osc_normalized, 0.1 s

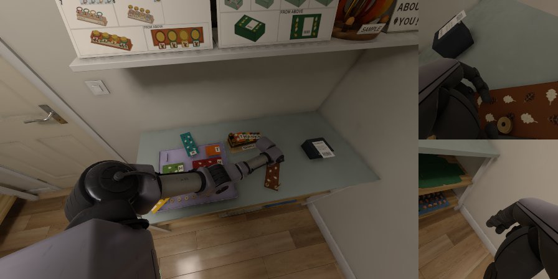R 410 -300 147, 0 0 -100, 99 15 0, 96, tips 15 -12 123, 26 105 124, 5 106 125, -16 106 122, -40 102 103. L 700 263 36, 0 0 -100, -97 23 0, 16, tips 15 -25 108, 23 -68 110, 5 -43 74, -11 -40 66, -27 -38 59. Base. Head 65 54. Camera 191 67 802, 25 54 -80, 91 -42 0

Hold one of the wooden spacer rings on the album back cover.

[0.000, 0.000, 0.000, 0.000, 0.000, 0.000, -1.00, 0.000, 0.000, 0.000, 0.000, 0.000, 0.000, 0.000, 0.000, 0.000, 0.000, 0.000, 0.000, 0.000, 0.000, 0.000, 0.001, 0.001, -0.010, 0.000, 0.000, 0.000, 0.67, 0.000, 0.000, 0.000, 0.000, 0.000, 0.000, 0.000, 0.000, 0.000, 0.000, 0.000, 0.000, 0.000, 0.000, 0.000, 0.000, 0.000, 0.000, 0.000, 0.000]
